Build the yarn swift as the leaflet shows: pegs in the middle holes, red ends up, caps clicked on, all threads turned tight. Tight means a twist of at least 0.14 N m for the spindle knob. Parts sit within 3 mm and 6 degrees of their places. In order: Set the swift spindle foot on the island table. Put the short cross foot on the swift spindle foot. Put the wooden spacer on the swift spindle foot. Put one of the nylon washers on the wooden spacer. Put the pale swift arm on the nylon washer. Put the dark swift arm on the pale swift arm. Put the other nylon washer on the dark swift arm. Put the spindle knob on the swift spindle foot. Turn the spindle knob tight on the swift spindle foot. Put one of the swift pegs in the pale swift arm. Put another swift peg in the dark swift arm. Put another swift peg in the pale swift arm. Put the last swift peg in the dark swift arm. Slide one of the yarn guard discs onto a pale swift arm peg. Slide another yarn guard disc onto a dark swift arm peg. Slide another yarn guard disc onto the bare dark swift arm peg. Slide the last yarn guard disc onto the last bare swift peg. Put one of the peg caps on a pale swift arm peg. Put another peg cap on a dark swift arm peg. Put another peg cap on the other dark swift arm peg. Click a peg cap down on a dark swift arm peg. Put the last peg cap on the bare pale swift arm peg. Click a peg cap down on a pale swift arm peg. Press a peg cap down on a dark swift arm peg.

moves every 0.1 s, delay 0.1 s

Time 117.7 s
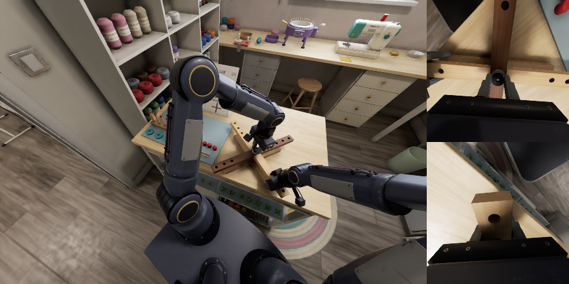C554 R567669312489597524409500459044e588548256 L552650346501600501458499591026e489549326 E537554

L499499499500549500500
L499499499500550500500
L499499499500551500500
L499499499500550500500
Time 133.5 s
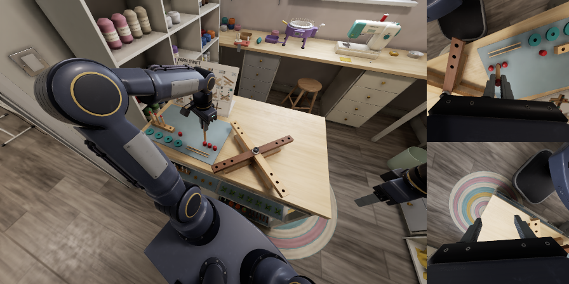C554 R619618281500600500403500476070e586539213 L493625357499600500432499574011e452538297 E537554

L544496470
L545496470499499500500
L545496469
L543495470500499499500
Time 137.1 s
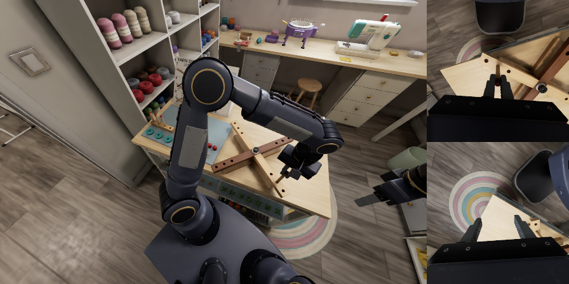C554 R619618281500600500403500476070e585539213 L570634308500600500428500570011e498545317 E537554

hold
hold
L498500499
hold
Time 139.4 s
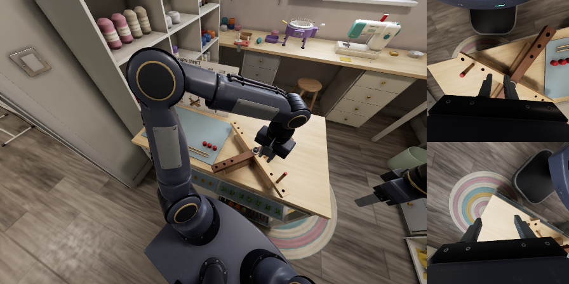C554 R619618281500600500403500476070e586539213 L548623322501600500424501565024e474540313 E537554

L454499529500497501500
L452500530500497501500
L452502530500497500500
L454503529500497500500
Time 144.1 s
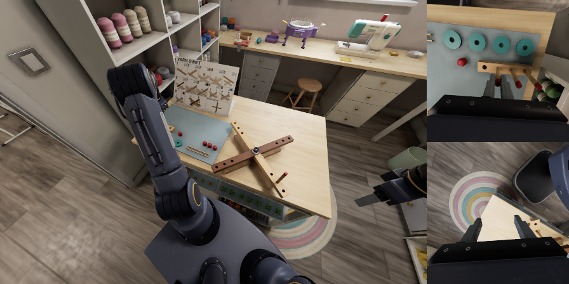C554 R619617281500600500403500476070e586539213 L426649397500600500408500540011e451555331 E537554

L502472498
L508464492
L517463485
L527471476
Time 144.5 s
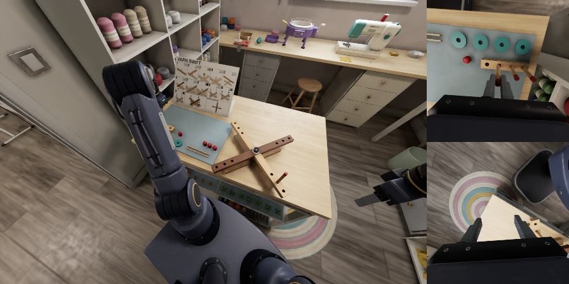C554 R619617281500600500403500476070e586539213 L428639396500600500408500540011e452552327 E537554

L536479469
L540484466
L540486467
L541489467
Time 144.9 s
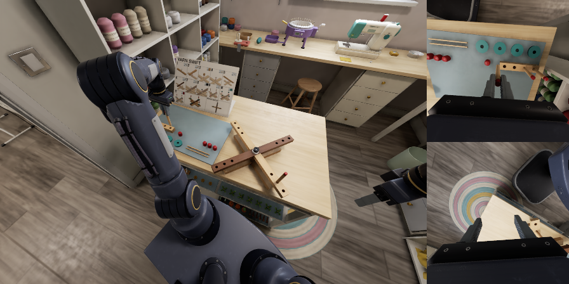C554 R619617281500600500403500476070e586539213 L442629385500600500408499540011e454543312 E537554

L542492466
L541493465
L542493465
L542494465
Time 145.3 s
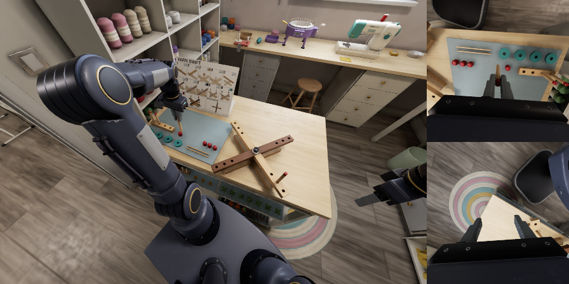C554 R619617281500600500403500476070e586539213 L461626371499600500408499540011e452538298 E537554

L540494466
L541494466
L541494465
L541495465
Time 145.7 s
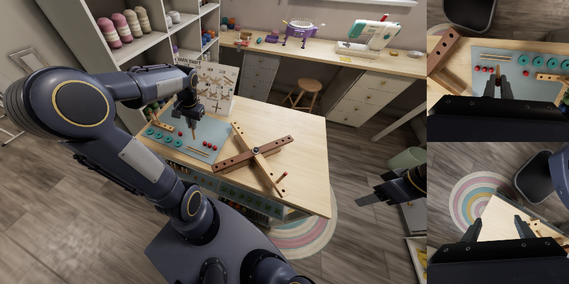C554 R619617281500600500403500476070e586539213 L477623358499600500408499540011e449538289 E537554

L541496466
L542499466
L540502467
L537503469
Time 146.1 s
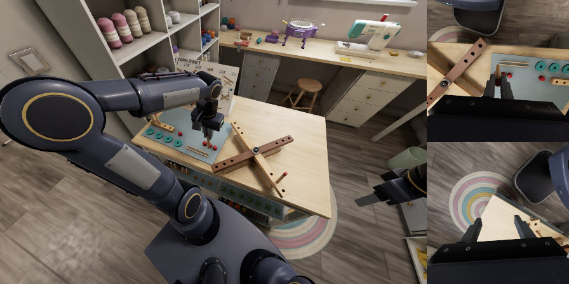C554 R619617281500600500403500476070e586539213 L498622342499600500408499540011e447538288 E537554

L532503472
L525502479
L516501486
L508500493
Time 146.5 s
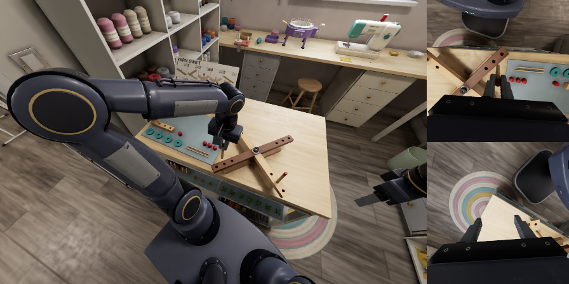C554 R619617281500600500403500476070e586539213 L511623331499600500408499540011e449538293 E537554

L502500498
hold
hold
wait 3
L498500500
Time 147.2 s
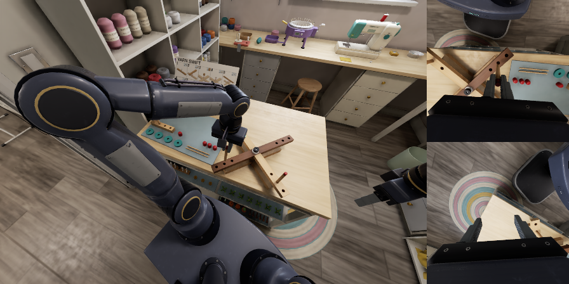C554 R619617281500600500403500476070e586539213 L514623329500600500408500540011e449538294 E537554

hold
hold
hold
L499509498
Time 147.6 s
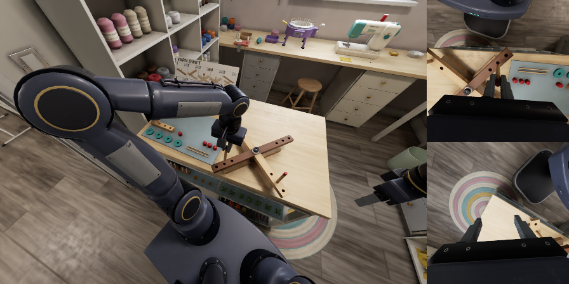C554 R619617281500600500403500476070e586539213 L514624329500600500408500540011e449538294 E537554

L499518498
L499518499
L499515500
L499512499
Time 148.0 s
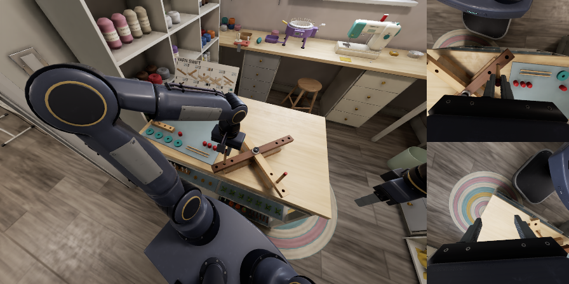C554 R619617281500600500403500476070e586539213 L514630329500600500408500540011e451538296 E537554

L499510499
L499509499
L499509499
L499505499
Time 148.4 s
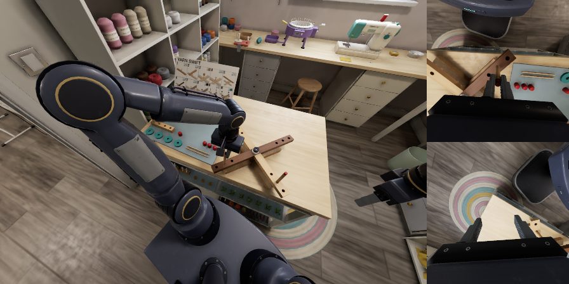C554 R619617281500600500403500476070e586539213 L514635329500600500408500540011e452538298 E537554

hold
hold
L499499499500500500513
hold
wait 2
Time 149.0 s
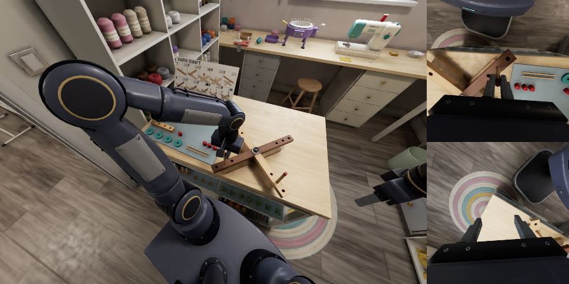C554 R619617281500600500403500476070e586539213 L514636329500600500408500540011e453538299 E537554

hold
hold
hold
hold
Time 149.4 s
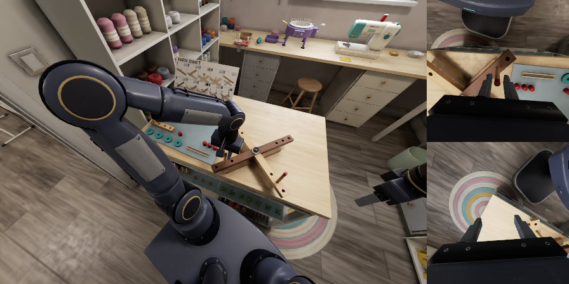C554 R619617281500600500403500476070e586539213 L513636329500600500408500540024e453538299 E537554

hold
L500498499
L500488499
L497477501
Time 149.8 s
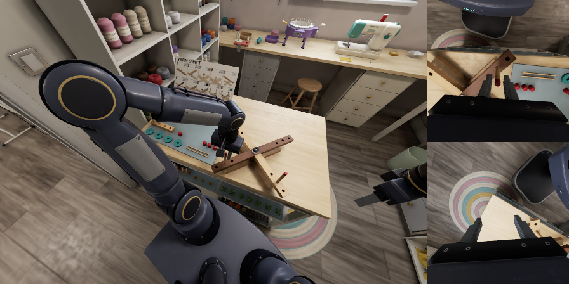C554 R619617281500600500403500476070e586539213 L514636329500600500408500540024e453538299 E537554

L487473509
L476477518
L467485525500499501500
L461492529
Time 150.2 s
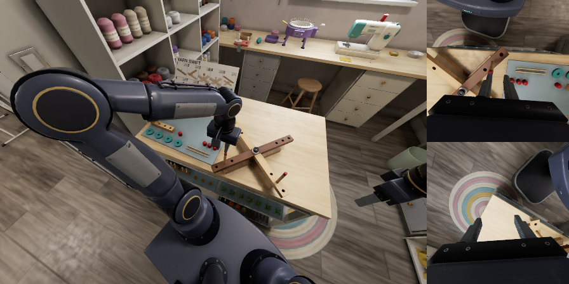C554 R619617281500600500403500476070e586539213 L508626333500600500408500540024e448538292 E537554

L458496531500499500500
L458497531500498500500
L459499531
L459503532
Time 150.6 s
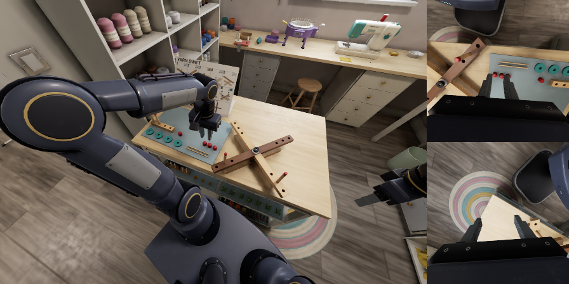C554 R619617281500600500403500476070e586539213 L493623344500600499408501539024e447538287 E537554

L459504532501499501500
L459504531501498501500
L459504531
L459504531500499500500
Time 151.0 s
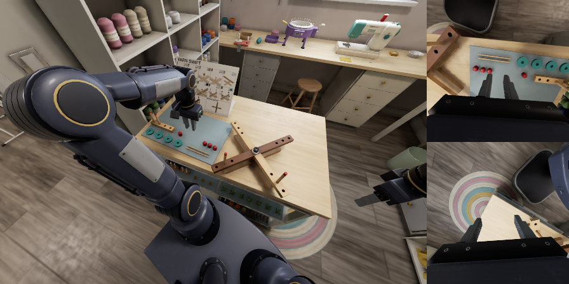C554 R619617281500600500403500476070e586539213 L473625360500600499407500537024e450538291 E537554

L459505531500499500500
L460505531501498500500
L459504532
L459504531501499501500
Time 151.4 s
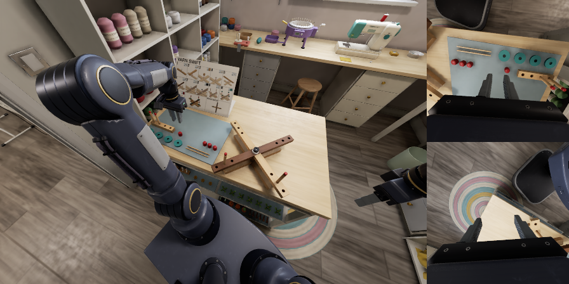C554 R619617281500600500403500476070e586539213 L455627373500600499406501535024e453539301 E537554

L460506530501499501500
L459509531501498500500
L460511530
L462511529500499500500
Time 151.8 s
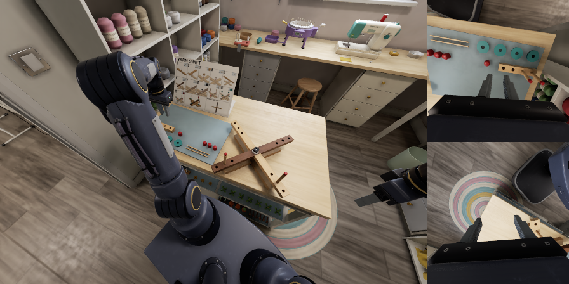C554 R619617281500600500403500476070e586539213 L439629385500600500406500533024e454544316 E537554

L465510526
L471509522501499501500
L478507516
L486504510501499500500
